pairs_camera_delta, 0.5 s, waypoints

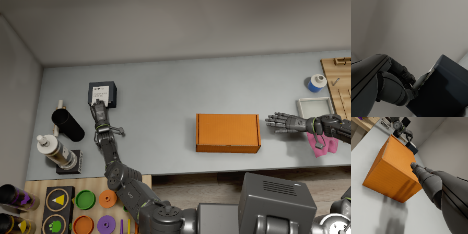R 453 61 1303, -22 32 92, -91 -40 -8, 25, tips 47 87 63, 23 121 81, 4 129 85, -15 122 82, -34 103 71. L -348 -58 1424, -34 -38 86, 6 90 43, 0, tips 12 -33 103, 19 -45 105, 5 -44 104, -9 -35 47, -18 -36 43. Base. Camera 2113, -5 -42 -91

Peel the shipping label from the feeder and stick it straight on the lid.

R: position x=-1 y=+0 z=+0 grip=-1 thumb thumb_x=+0 thumb_y=+0 thumb_z=+0 index index_x=+0 index_y=+0 index_z=+0 middle middle_x=+0 middle_y=-1 middle_z=+0 ring ring_x=+0 ring_y=+1 ring_z=-1 little little_x=+0 little_y=+0 little_z=+0 | L: position x=-1 y=+7 z=-31 rotation rx=-0.5 ry=+0.1 rz=-0.1 thumb thumb_x=+2 thumb_y=-10 thumb_z=-3 index index_x=-2 index_y=+10 index_z=-3 middle middle_x=-1 middle_y=+5 middle_z=-2 ring ring_x=+0 ring_y=-1 ring_z=+0 little little_x=+0 little_y=+0 little_z=+0 | base forward=+0 left=+0 turn_left=+0.0
